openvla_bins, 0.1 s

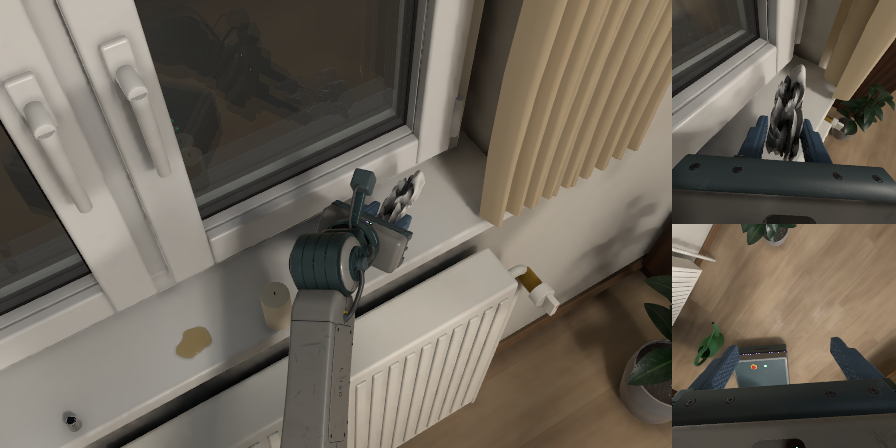R 768 220 905, 2 56 83, 97 20 -15, 110. L 73 -10 999, 40 -27 88, 88 39 -28, 38. Camera 916, -2 -56 -83

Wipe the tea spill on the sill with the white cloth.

128 128 128 128 128 128 255 115 131 118 128 121 119 65
